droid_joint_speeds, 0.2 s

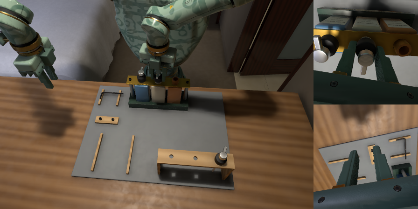R joints 130 52 -111 102 142 -108 -13, 498 -277 236, 1 -1 -100, -100 -9 -1, 25. L joints 136 13 -118 121 133 -69 106, 363 35 164, 0 0 -100, 9 100 0, 31. Torso joints 266. Base. Camera 853 120 695, -57 -11 -82, -17 99 -1

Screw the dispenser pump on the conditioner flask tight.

[0.00, 0.00, 0.00, 0.00, 0.00, 0.00, 0.00, 0.78, -0.38, 0.17, 0.35, 0.02, -0.14, -0.50, -1.61, 1.00, 0.000, 0.000, 0.000, 0.00]
